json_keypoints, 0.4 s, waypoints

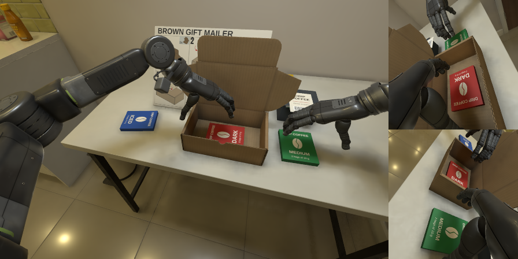R 560 -181 88, -1 2 -100, 14 99 2, 96, tips 15 -26 115, 21 117 117, 4 118 118, -13 118 115, -28 115 94. L 558 115 115, 1 -4 -100, -27 96 -4, 96, tips 15 25 116, 21 -118 117, 4 -118 118, -12 -118 115, -28 -115 94. Base. Head 16 36. Camera 166 24 476, 66 22 -72, 27 -96 -5
{"right": {"points": [560.8, -183.1, 208.2, 552.0, -238.5, 87.3, 568.4, -123.7, 89.1], "thumb": [15.0, -25.6, 114.9], "index": [21.1, 117.3, 116.9], "middle": [3.9, 118.4, 117.9], "ring": [-12.6, 118.4, 114.9], "little": [-28.4, 115.0, 94.3]}, "left": {"points": [556.7, 120.3, 234.9, 542.0, 170.7, 112.4, 573.6, 59.2, 117.6], "thumb": [15.0, 24.9, 115.8], "index": [21.2, -118.1, 116.6], "middle": [4.0, -118.0, 118.5], "ring": [-12.4, -118.5, 114.8], "little": [-28.3, -115.0, 94.3]}, "base": [0.0, 0.0, 0.000], "head": [0.280, 0.628]}

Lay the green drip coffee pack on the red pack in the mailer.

{"right": {"points": [579.5, -169.3, 206.8, 582.1, -224.8, 85.7, 575.9, -109.0, 88.1], "thumb": [15.0, -23.4, 116.5], "index": [21.0, 117.4, 117.5], "middle": [3.9, 117.3, 118.3], "ring": [-12.6, 118.7, 114.4], "little": [-28.4, 115.0, 94.4]}, "left": {"points": [536.9, 194.7, 231.7, 503.1, 236.7, 109.7, 573.8, 144.8, 113.7], "thumb": [15.5, 23.0, 116.7], "index": [21.2, -117.6, 117.6], "middle": [4.0, -117.8, 117.7], "ring": [-12.5, -118.2, 114.6], "little": [-28.3, -115.6, 93.8]}, "base": [0.2, 0.0, 0.000], "head": [0.279, 0.630]}
